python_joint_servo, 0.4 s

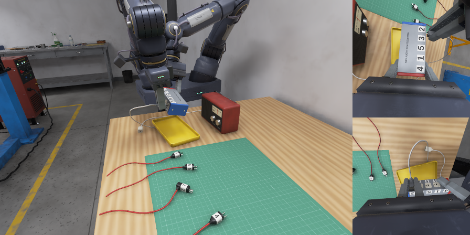R joints -6 41 -17 67 -4 79 -91, 550 -266 133, -13 10 -99, -99 6 14, 14. L joints -27 60 39 84 -73 54 -84, 460 -214 118, 40 -26 -88, 0 -96 28, 60. Torso joints 507. Camera 1071 -410 344, -85 31 -44, 36 93 -4
right.servo_j([-0.099, 0.720, -0.290, 1.162, -0.073, 1.381, -1.596])
right.gripper.move(0.014)
left.servo_j([-0.464, 1.039, 0.675, 1.470, -1.280, 0.947, -1.459])
left.gripper.move(0.060)
torso.move(0.507)

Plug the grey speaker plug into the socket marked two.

right.servo_j([-0.100, 0.722, -0.283, 1.164, -0.068, 1.381, -1.599])
right.gripper.move(0.000)
left.servo_j([-0.464, 1.036, 0.681, 1.472, -1.282, 0.939, -1.469])
left.gripper.move(0.051)
